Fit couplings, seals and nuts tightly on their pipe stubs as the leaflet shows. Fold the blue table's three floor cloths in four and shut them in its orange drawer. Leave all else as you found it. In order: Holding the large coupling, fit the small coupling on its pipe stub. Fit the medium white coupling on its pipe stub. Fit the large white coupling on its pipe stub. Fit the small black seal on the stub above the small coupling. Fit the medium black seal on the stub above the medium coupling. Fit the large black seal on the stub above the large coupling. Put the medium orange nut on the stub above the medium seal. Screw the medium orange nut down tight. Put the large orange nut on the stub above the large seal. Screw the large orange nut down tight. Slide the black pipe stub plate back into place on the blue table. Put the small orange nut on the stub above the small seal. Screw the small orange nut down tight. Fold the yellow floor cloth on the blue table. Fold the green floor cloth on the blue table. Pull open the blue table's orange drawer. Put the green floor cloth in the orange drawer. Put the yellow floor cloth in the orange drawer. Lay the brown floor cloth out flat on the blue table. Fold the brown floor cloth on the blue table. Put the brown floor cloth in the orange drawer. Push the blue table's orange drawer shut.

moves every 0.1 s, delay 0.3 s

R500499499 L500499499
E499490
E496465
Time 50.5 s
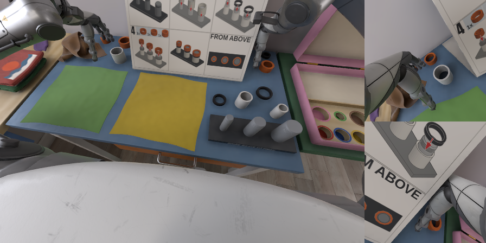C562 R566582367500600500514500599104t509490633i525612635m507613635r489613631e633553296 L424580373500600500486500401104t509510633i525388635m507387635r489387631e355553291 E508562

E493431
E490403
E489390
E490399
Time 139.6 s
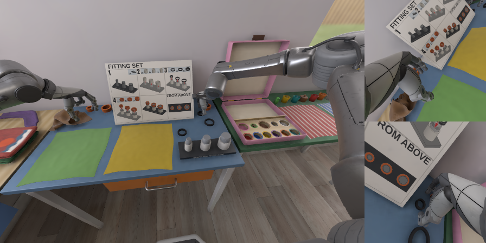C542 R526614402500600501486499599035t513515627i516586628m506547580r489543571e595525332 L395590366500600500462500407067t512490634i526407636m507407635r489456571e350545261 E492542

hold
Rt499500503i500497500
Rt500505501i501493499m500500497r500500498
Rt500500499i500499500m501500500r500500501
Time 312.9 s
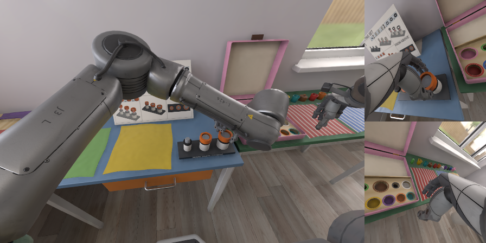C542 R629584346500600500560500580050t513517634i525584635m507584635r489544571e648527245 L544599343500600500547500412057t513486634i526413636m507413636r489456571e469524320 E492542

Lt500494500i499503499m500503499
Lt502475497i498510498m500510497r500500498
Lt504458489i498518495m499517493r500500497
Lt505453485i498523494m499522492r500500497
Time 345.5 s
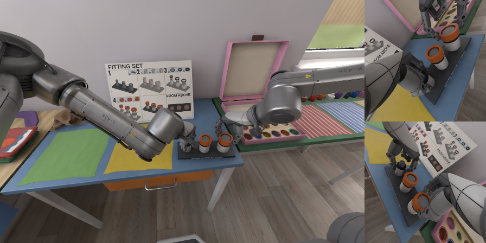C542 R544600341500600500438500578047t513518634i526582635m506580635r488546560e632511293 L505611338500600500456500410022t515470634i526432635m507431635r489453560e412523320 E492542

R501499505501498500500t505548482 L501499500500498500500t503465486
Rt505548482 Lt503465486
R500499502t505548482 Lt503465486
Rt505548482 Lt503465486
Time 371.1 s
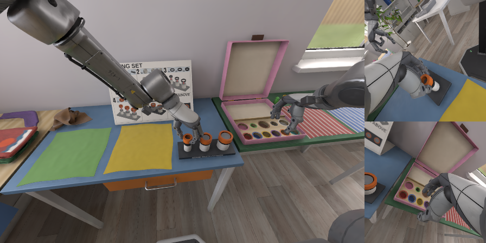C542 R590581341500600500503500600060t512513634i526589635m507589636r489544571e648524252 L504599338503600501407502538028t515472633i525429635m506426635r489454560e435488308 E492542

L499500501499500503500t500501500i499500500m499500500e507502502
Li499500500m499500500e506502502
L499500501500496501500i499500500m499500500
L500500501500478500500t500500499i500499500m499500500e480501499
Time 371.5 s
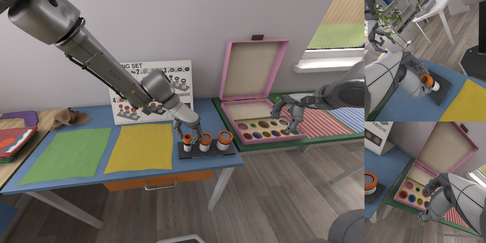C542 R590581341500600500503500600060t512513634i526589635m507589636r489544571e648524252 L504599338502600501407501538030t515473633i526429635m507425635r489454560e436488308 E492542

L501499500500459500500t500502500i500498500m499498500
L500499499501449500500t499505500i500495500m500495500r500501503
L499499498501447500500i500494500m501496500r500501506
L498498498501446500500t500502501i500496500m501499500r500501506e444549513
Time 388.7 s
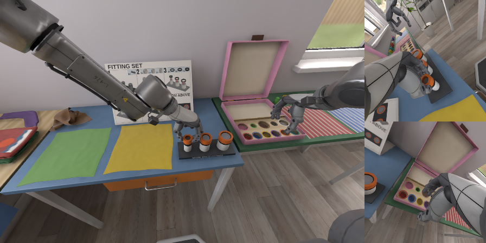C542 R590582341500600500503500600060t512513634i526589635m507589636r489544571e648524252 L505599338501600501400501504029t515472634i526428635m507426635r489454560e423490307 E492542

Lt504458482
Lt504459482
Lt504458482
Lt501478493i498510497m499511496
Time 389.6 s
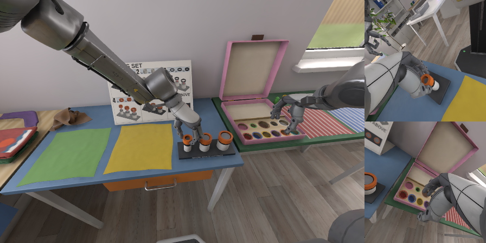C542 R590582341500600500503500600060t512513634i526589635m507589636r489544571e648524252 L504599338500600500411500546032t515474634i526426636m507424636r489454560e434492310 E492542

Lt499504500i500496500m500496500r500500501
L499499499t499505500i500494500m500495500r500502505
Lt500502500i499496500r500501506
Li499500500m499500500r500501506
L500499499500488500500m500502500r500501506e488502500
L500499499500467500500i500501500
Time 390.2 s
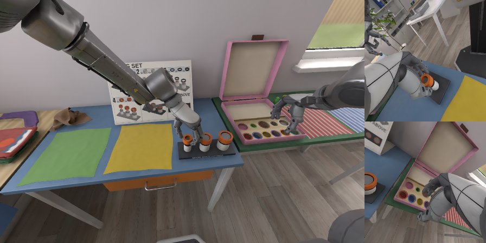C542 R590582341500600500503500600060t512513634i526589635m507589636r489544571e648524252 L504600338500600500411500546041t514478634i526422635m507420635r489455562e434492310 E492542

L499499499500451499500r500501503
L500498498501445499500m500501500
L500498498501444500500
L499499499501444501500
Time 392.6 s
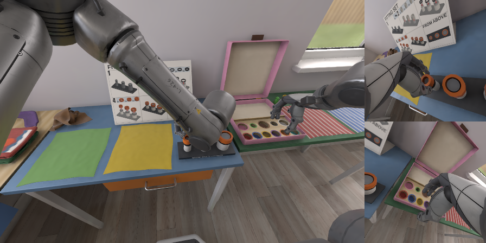C542 R590581341500600500503500600060t512513634i526589635m507589636r489544571e648524252 L505599339500600500568500427033t514475635i526427636m507425636r489457571e452495312 E492542

Lt502471490r500500497
Lt502471490r500500497
Lt502471490r500500497
Lt502471490r500499497
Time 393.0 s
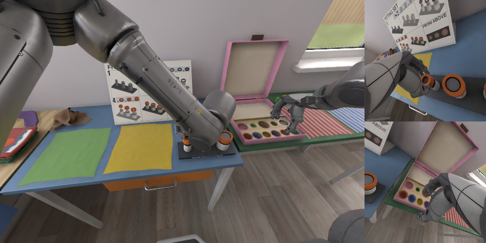C542 R590581341500600500503500600060t512513634i526589635m507589636r489544571e648524252 L505599338500600499568500426030t515473634i526427635m506426635r489457568e452496312 E492542

L499499500501510500500t502471490r500499497e495497499
L499500499501528500500t502471490
L499500499500542500500t502468488i498514495m500515494r500499498
L498500499500548499500t503464486i498516495m500517493e454503503
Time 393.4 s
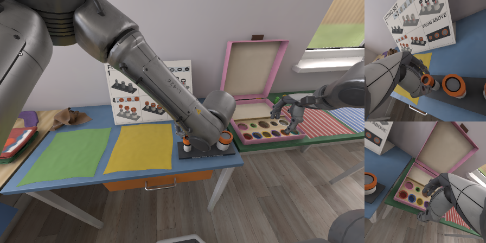C542 R589581341500600500503500600060t512513634i526589635m507589636r489544571e648524252 L505599338500600499568500426030t515473634i526427635m506426635r489456564e452496312 E492542

L498500498500549499500t504460483i497518494m500519492r500499499
L498499498500549499500t504458482i497519494m500519492r500498499
L498500498500549499500t504459482i497519493m500520492e447512499
L498500498500549499500t504459482
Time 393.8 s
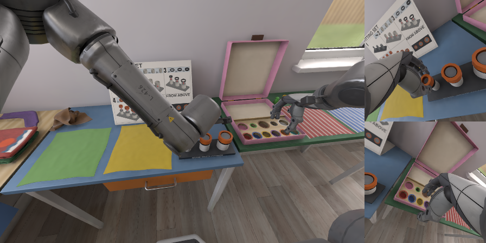C542 R589581341500600500503500600060t512513634i526589635m507589636r489544571e648524252 L505600339500600500523500403030t515473634i526428635m506427634r489455561e440495313 E492542

L498500499500549499500t504459482
L498500499500549499500t504459482i498520493
L498500499500548499500t503459482
L498500499500548499500t503460482
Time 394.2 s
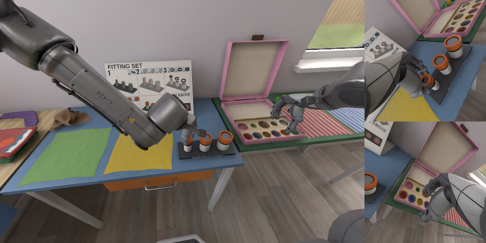C542 R590581341500600500503500600060t512513634i526589635m507589636r489544571e648524252 L505600338499600500455500411029t515472634i525427635m507426635r489453560e420499312 E492542

L498500499499549499500t503460482
L499500499499549500500t503460482e544478498
L499499499500549500500t503460482m499521491
L498499499500549500500t503459482
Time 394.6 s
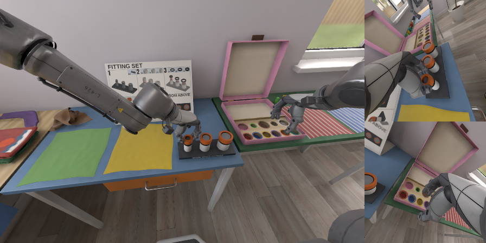C542 R590581341500600500503500600060t512513634i526589635m507589636r489544571e648524252 L505600338500600501408500461029t515472633i526428635m507426635r489453560e414497309 E492542

L498499499499538500500t503459482
L498499499499519501500t503459482
Lt503460482
L498499498500501500500t503460482
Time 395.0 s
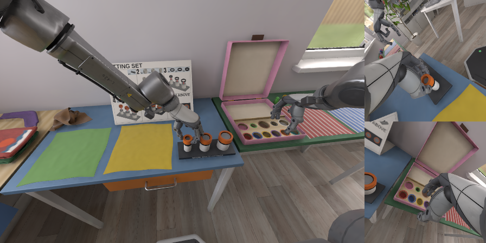C542 R590582341500600500503500600060t512513634i526589635m507589636r489544571e648524252 L505600338501600501404500530029t515472633i526428635m506426635r489453560e429492309 E492542

Lt503460482
Lt503460482
Lt501478493i498510497m500511496
Lt500501500i500501500m500501500
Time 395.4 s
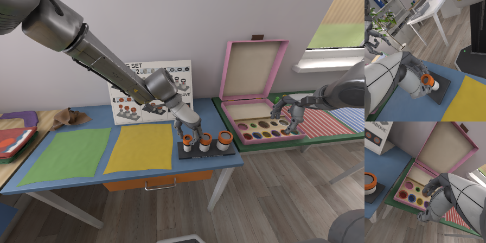C542 R590582341500600500503500600060t512513634i526589635m507589636r489544571e648524252 L504600338500600500411500545029t515472633i526428635m506426635r489453560e433493311 E492542

Li500499500m500499500
hold
Lt500500499
Li500499500m500500499
Lt499504500i500496500m500497500
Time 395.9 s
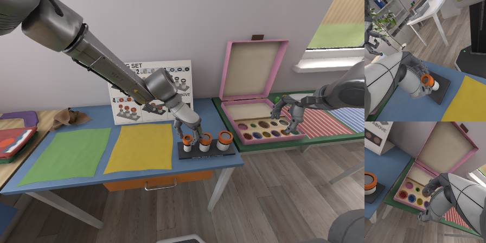C542 R590582341500600500503500600060t512513634i526589635m507589636r489544571e648524252 L504600338500600500411500545033t515474633i526426635m506424635r489453560e433493311 E492542

Lt499505501i500495500m500496500r500502505
Lt499503501m501496500
Lt500500501i500499500m501499500r500501506
L500499499500488500500i499501500m500502500r500501506
L501499499500467500500m500502500r500501505
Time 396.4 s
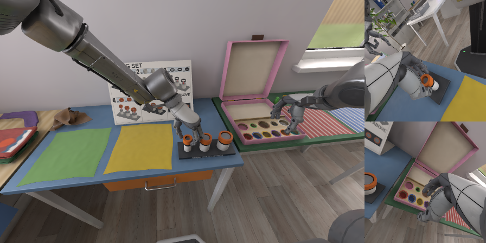C542 R590581341500600500503500600060t512513634i526589635m507589636r489544571e648524252 L504600338500600500411500545040t514478633i526422635m506421635r489454561e433493311 E492542

L500499499500451500500t500499500r500501503
L499499499501445500500r500501502
L499499499501444500500
L499499499501445500500e467528507
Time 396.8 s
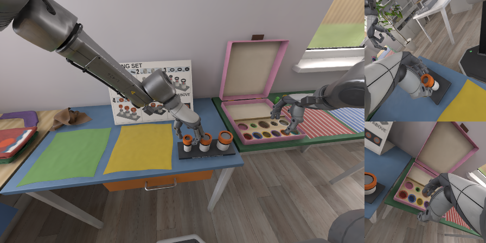C542 R590582341500600500503500600060t512513634i526589635m507589636r489544571e648524251 L505600338500600499403500526041t514478634i525421635m507421635r489456570e429491309 E492542

L499499499501445500500
L500498499501444500500e513511511
L501498499501444500500
L502498499502445501500e551491508
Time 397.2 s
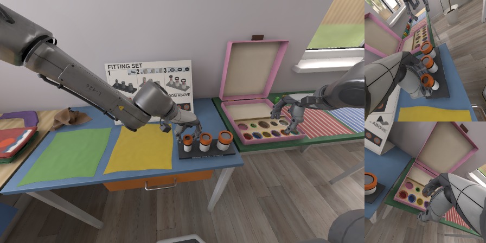C542 R590581341500600500503500600060t512513634i526589635m507589636r489544571e648524252 L505600338500600499413499450040t514477634i525421635m507421635r489457571e414497309 E492542

L501499500501445501500e560488504
L500499500501444501500
L499499500501444501500e561492498
L499499499501444502500
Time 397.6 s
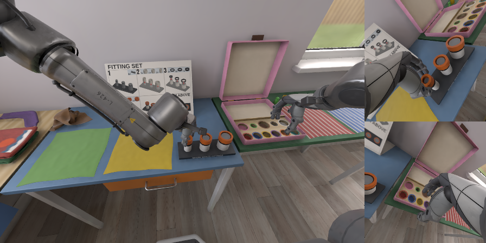C542 R590582341500600500503500600060t512513634i526589635m507589636r489544571e648524252 L505600338501600499476499403040t514477634i525421635m507421635r489457571e424499313 E492542

L500498499500457502500
L501499498500478502500
hold
hold
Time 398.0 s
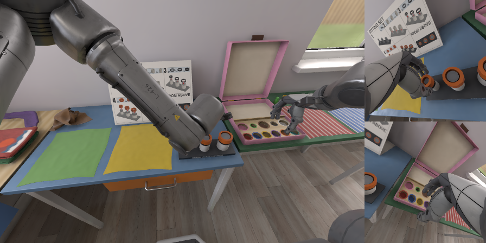C542 R590582341500600500503500600060t512513634i526589635m507589636r489544571e648524252 L505600339501600500553499415040t514478634i525421635m507421635r489457571e446496313 E492542

L499499499t501497500i500502500m500503500
Lt501493500i500506500m500506500
Lt502491500i500509500m500509500
Lt500501500i500510500m500501500
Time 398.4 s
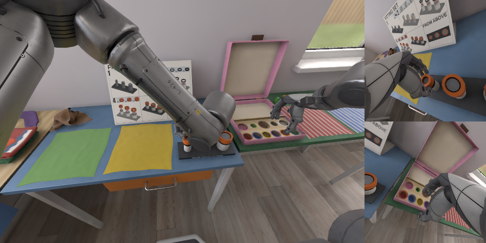C542 R589582341500600500503500600060t512513634i526589635m507589636r489544571e648524252 L505600338500600500568500427040t514477634i525421635m507421635r489457571e452496312 E492542

Lt501491498i500502499m500504498r500500499
Lt503473492i499509497m499512495r500500497
Lt505459483i498515494m499518492
Lt504461484i498516495r500500497
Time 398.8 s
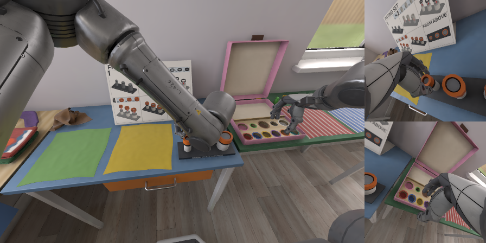C542 R590582341500600500503500600060t512513634i526589635m507589636r489544571e648524252 L505600339500600500568500427033t514476635i526427636m507425636r489457571e452496312 E492542

Lt505460484i497518494m500520492r500500497
Lt505457481i497521493m499522491r500500497
Lt505456480m499523491r500500497
Lt505456480m499522491r500499497
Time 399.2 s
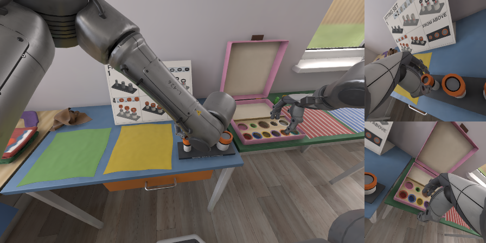C542 R590582341500600500503500600060t512513634i526589635m507589636r489544571e648524252 L505600338500600500568500427029t515472634i526427635m506426635r489457568e452496313 E492542

L499499500500510500500t505456480r500499497
L499500500500529500500t505456480r500499497
L498500499500543499500t505456480r500499498e464499501
L498500499500548499500t505456480
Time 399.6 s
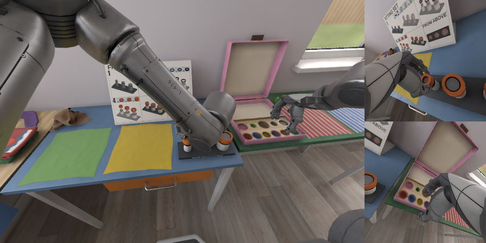C542 R589582341500600500503500600060t512513634i526589635m507589636r489544571e648524252 L505600338500600500567500426029t515472634i526428635m506426635r489456564e452496313 E492542

L498500499500548499500t505456480r500498499
L498500499500548499500t505455480e448511501
L498500499500549499500t505455480
L498500498500549499500t505455480e451512496
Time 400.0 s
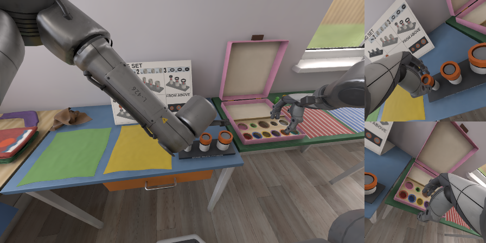C542 R590581341500600500503500600060t512513634i526589635m507589636r489544571e648524252 L505600338499600500514500401029t515472634i526428635m506426635r489455561e439496313 E492542

L498500499500549499500t505455480
L498500499500549499500t505456480e472503493
L497500499500549499500t505455480
L498500499500549499500t505456480
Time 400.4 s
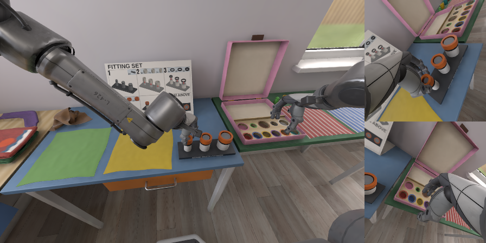C542 R590581341500600500503500600060t512513634i526589635m507589636r489544571e648524252 L505600338499600500447499415029t515472634i526428635m506426635r489453560e419500312 E492542

L498500499499549499500t505456480i496521493
L498500499499548499500t505456480e543479498
L499500500500548500500t505456480
L498500500500549500500t505456480
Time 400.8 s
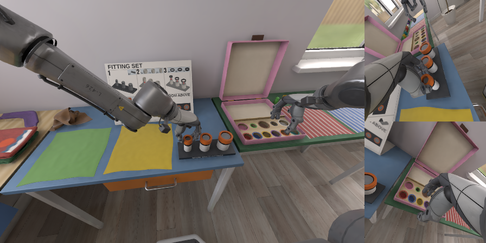C542 R590582341500600500503500600060t512513634i526589635m507589636r489544571e648524252 L505600338500600501405500470029t515472634i526428635m506426635r489453560e414497309 E492542

L498500499499538500500t505456480e529509510
L498500499499520501500t505456480
Lt504456480
Lt504457480
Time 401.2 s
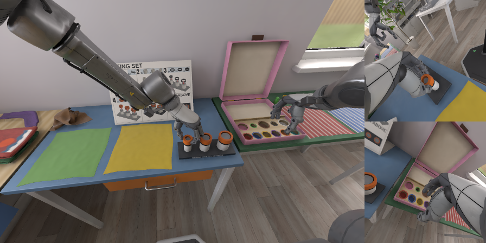C542 R590582341500600500503500600060t512513634i526589635m507589636r489544571e648524252 L504600338501600501407500537029t515472634i525427635m505426635r489453560e430491309 E492542

Lt504457480
Lt501476493i499511497m501512496
Lt500500501i500501500m500501500
Lt500501500i500499500m499500500
Lm499500500
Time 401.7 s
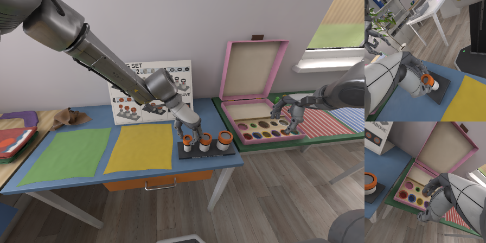C542 R590581341500600500503500600060t512513634i526589635m507589636r489544571e648524252 L504600338500600500411500546029t515472634i525427635m505426635r489453560e434492311 E492542

Lt500500499i499500500m500500499
Li500499500m501500500
Lt499504500i500496500m501496500
Lt499506500i500494500m501495500r500502505
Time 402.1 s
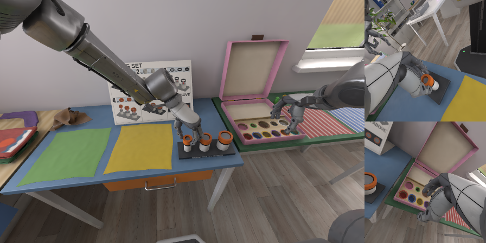C542 R590581341500600500503500600060t512513634i526589635m507589636r489544571e648524252 L504600338500600500411500546034t515474634i525425635m505424636r489453560e434492311 E492542

Lt499504500i500496500m501495500r500503507
Lt500501500i501500500m501499500r500503507
Lt500498500i500502500m501502500r500501505
Li500502500m500503500r500500504
L500499499500488500500m500502500
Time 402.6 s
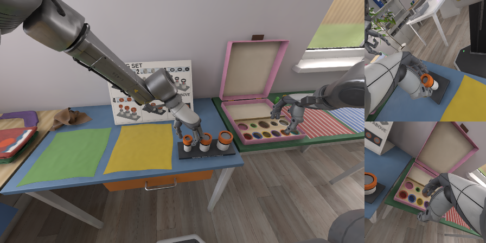C542 R590581341500600500503500600060t512513634i526589635m507589636r489544571e648524252 L504600338500600500411500546044t514479634i525419636m506419635r489456565e434492310 E492542

L500499499500467499500
L500498499501451499500
L499499499501445500500
L499499499500444500500
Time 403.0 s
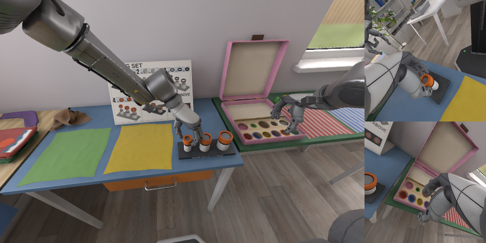C542 R590582341500600500503500600060t512513634i526589635m507589636r489544571e648524252 L504600338499600500409500540040t514477634i525421636m507421635r489457571e433492310 E492542

L499499499500444500500e465530508
L499499499501444500500
L500499499502445500500e513514512
L500499499501445500500
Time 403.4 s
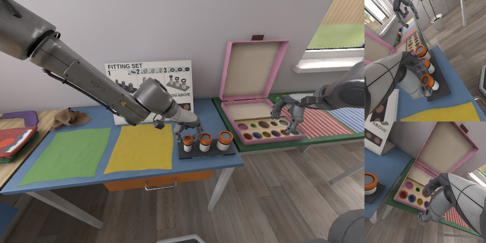C542 R590581341500600500503500600060t512513634i526589635m507589636r489544571e648524252 L505600338500600499405499468040t514477634i525421636m507421635r489457571e416495309 E492542

L501498500501445501500e551490507
L501499500501444501500
L500499500501444501500e563489501
L499499500501445502500
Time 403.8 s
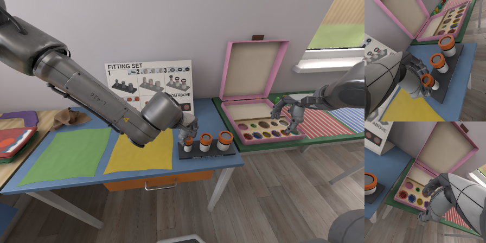C542 R590582341500600500503500600060t512513634i526589635m507589636r489544571e648524252 L505600338501600499457499410040t514477634i525421636m507421635r489457571e418501313 E492542

L499498500501445502500e557496497
L500499499500456502500
L500499498500477502500
hold
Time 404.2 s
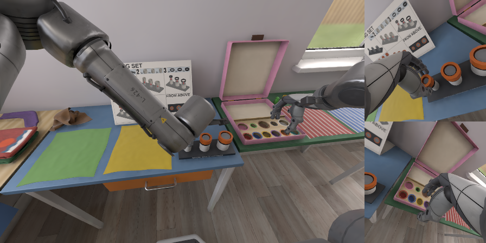C542 R590582341500600500503500600060t512513634i526589635m507589636r489544571e648524252 L505600339502600499534499406040t514477634i525421636m507421635r489457571e440497314 E492542

hold
Lt500497500i500504500m500503500
Lt501494500i500507500m500507500
Lt501491500i500510500m500510500
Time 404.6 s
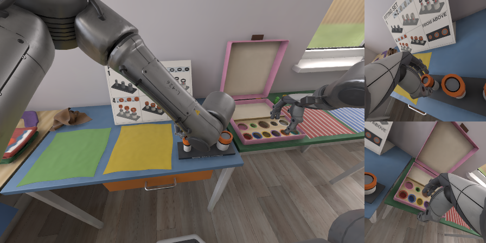C542 R589582341500600500503500600060t512513634i526589635m507589636r489544571e648524252 L505600338500600500568500427040t514477634i525421636m507421635r489457571e451497313 E492542

Lt500501500i500503500m500501500
Lt501484496i499507498m500507497r500500499
Lt503467488i498515494m499515493r500500497
Lt506455480i497522492m499522490
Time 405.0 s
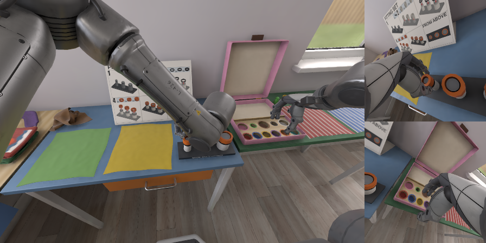C542 R590582341500600500503500600060t512513634i526589635m507589636r489544571e648524252 L505600339500600500568500427032t514475635i526427636m507426636r489457571e451497313 E492542

Lt505457481r500500497
Lt505456481i497523492m500523490r500500497
Lt505457481r500500497
Lt505457480r500500497
Lt505456480i495522492r500499497
